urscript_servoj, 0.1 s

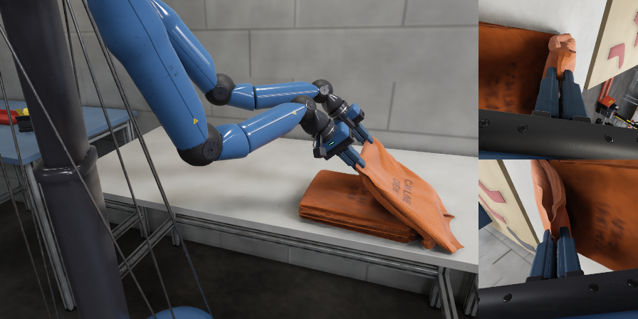R joints -29 17 82 -33 -66 -28, 639 -37 200, 69 -18 -70, -59 40 -70, 7. L joints -3 29 63 18 -51 -124, 753 124 200, 65 -27 -71, 59 -40 70, 8. Torso joints 816. Base. Camera 184 -840 599, 14 91 -40, 99 -16 -3
servoj([-0.4983, 0.2941, 1.4323, -0.5685, -1.1516, -0.4929]) # right
rq_move(236) # right
servoj([-0.0575, 0.5110, 1.1048, 0.3106, -0.8880, -2.1590]) # left
rq_move(233) # left
set_torso([0.816])
set_base([0.000, 0.000, 0.0000])

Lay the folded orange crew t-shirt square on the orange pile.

servoj([-0.5153, 0.2786, 1.4287, -0.5887, -1.1362, -0.4606]) # right
rq_move(244) # right
servoj([-0.0503, 0.4902, 1.1168, 0.3216, -0.8789, -2.1727]) # left
rq_move(234) # left
